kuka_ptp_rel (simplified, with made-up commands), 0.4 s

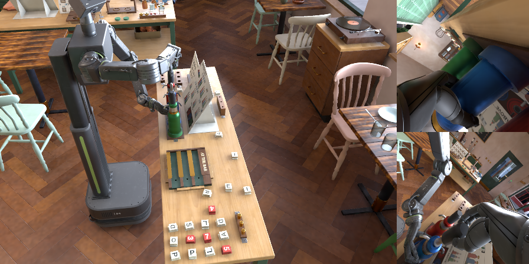R joints 103 34 -105 108 115 -44 -27, 439 6 367, -1 1 -100, -2 100 1, 25, tips 12 19 104, 20 57 106, 5 57 105, -9 36 47, -18 35 43. L joints 24 28 -89 87 -92 -47 40, 439 3 111, 100 2 0, -2 100 0, 68, tips 13 0 104, 17 -83 106, 3 -78 105, -11 -78 102, -23 -78 91. Torso joints 863. Base. Camera 412 -1575 1312, 9 74 -66, 99 -12 -1

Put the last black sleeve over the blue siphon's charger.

R: PTP_REL {A1 -1.79, A2 0.06, A3 -0.50, A4 -0.15, A5 -0.98, A6 1.20, A7 -0.63}
R: GRIP(10.3)
L: GRIP(52.4)
